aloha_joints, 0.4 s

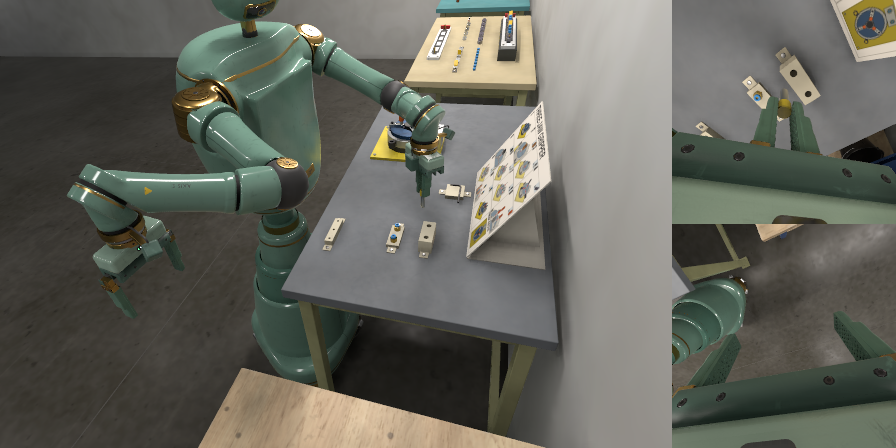R joints 83 17 78 118 38 139 -7, 162 -580 273, 0 0 -100, 0 -100 0, 110. L joints 65 7 -62 81 106 -134 159, 484 18 159, 1 -1 -100, 74 -67 2, 15. Torso joints 418. Base. Camera 732 -874 805, -40 67 -63, 89 44 -10
[1.137, 0.126, -1.077, 1.410, 1.842, -2.331, 2.768, 0.14, 1.450, 0.301, 1.353, 2.055, 0.671, 2.431, -0.122, 1.00, 0.418, 0.000, 0.000, 0.000]

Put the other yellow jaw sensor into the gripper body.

[1.163, 0.523, -1.190, 1.853, 2.029, -2.259, 2.790, 0.00, 1.447, 0.300, 1.353, 2.056, 0.674, 2.431, -0.122, 1.00, 0.419, 0.000, 0.000, -0.001]
